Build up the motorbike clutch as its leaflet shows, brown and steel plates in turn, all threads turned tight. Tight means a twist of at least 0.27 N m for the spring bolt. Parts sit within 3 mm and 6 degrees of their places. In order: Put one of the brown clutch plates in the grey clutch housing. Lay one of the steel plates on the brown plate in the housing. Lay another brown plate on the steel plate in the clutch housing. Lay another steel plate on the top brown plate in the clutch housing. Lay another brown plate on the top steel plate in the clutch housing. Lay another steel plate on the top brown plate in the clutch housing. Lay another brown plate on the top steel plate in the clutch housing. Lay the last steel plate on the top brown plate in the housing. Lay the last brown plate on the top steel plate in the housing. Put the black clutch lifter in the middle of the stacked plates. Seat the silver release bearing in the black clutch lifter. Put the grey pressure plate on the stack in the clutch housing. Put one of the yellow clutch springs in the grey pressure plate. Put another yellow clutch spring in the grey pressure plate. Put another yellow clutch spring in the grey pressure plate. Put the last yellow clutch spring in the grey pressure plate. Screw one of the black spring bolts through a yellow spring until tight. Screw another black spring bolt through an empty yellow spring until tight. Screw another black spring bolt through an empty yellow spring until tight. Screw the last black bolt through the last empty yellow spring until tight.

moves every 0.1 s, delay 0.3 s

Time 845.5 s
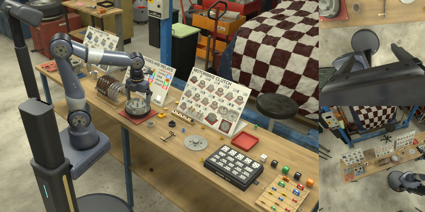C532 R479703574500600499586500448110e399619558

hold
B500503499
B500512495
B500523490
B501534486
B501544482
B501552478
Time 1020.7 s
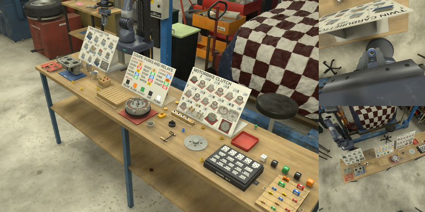C532 R382702891490599488422500563025e437627966

B498448500
B498452500
B498458500
B498463500
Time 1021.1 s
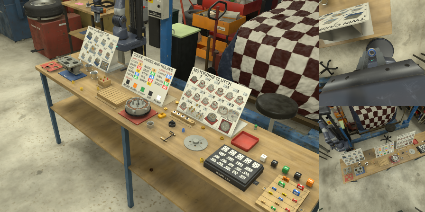C532 R364702911490599488422500563025e419627985

B499468500
B499474500
B499480500
B499487500
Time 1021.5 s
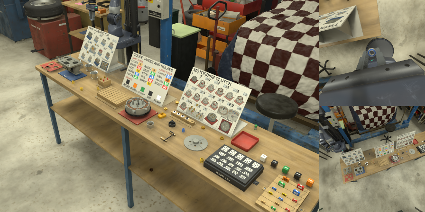C532 R351702925490599488422500563025e405627999

B500493500
B500497501
B500496506
B500492512
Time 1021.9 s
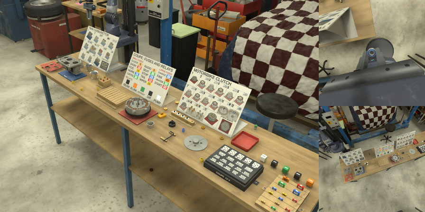C532 R344702931490599488422500563025e399627999

B500486519
B500482526
B500477532
B501473538
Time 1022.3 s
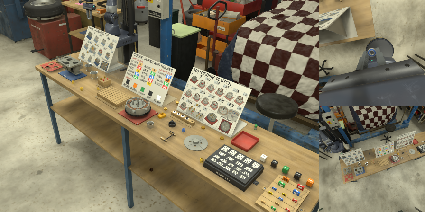C532 R344702932490599488421500561025e397627999

B501469544
B501465550
B501461555
B502457560
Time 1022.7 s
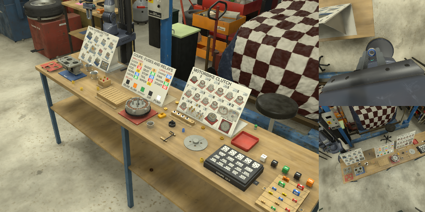C532 R344702934491599487415500553025e389627999

B503454565
B503451569
B502449572
B503447576
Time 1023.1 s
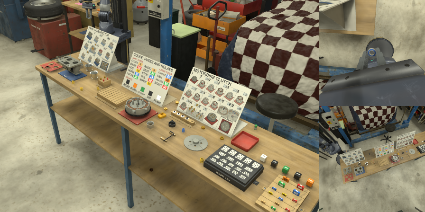C532 R342702937494599486408500538025e374627999

B503446577
B504443581
B504442582
B504442582
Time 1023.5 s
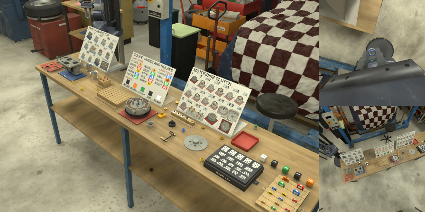C532 R340702940497599485401500517025e352627999

B503442582
B503442582
B504442583
B504443581
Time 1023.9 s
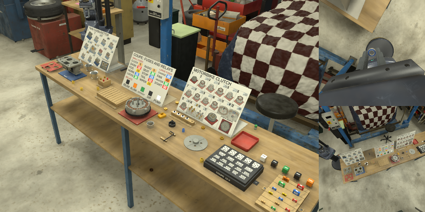C532 R336702943501599484400500492025e325627999

B503444580
B503446577
B503448575
B503451569
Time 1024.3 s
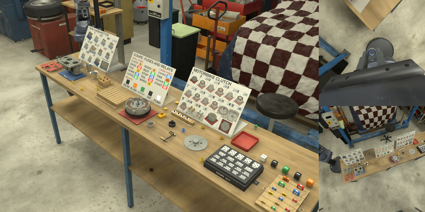C532 R332702945505599485406500467025e298627999

B502453565
B502456561
B502460557
B501463553
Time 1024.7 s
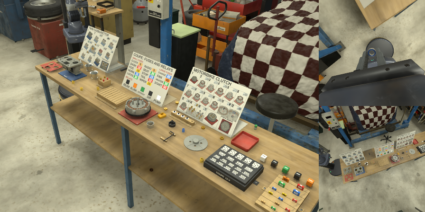C532 R328702946508599487416500446025e275627999

B501467547
B501472541
B501476535
B500480528
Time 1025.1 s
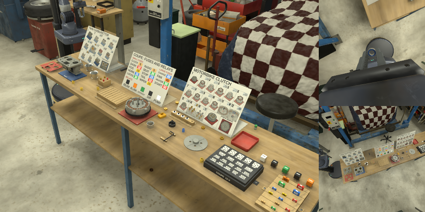C532 R325702946510599488427500432025e259627999

B500485521
B500490515
B500494509
B500496503
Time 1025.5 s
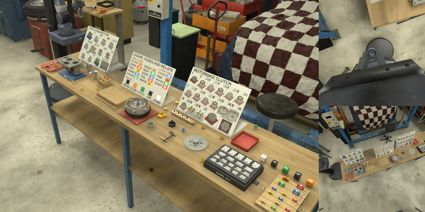C532 R323702946512599490434500425025e251627999

B500493500
B500486499
B499478499
B499471500
